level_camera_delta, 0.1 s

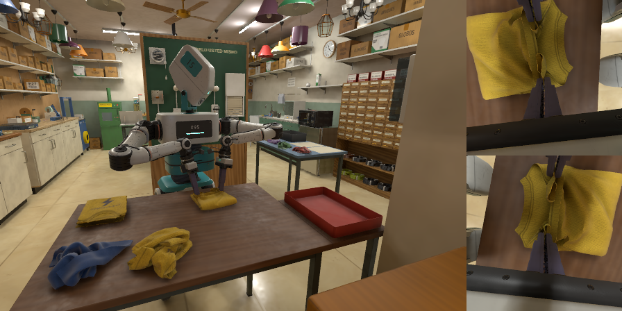R -186 470 1112, 23 97 -4, 43 -14 -89, 3. L -65 470 1171, -11 97 -20, -43 14 89, 4. Base. Camera 1306, 0 24 97, 100 0 0

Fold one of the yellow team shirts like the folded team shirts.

R499501503502500501515 L499501503502500501515
